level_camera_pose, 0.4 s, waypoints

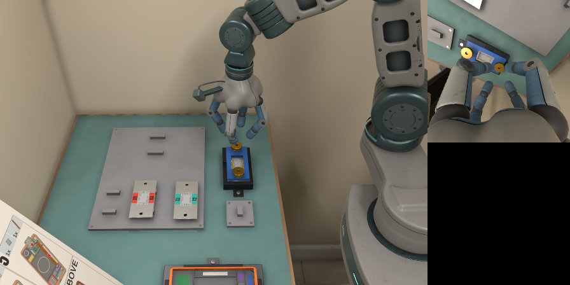R 52 663 764, 1 100 0, 31 0 95, 42, tips 0 -30 158, 31 0 157, 0 31 157, -31 0 158. Base. Camera 761, 0 68 74, 100 1 0
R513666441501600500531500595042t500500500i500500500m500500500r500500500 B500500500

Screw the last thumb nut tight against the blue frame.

R513676441500600500531500595033t500503500i497500500m500497500r504500500
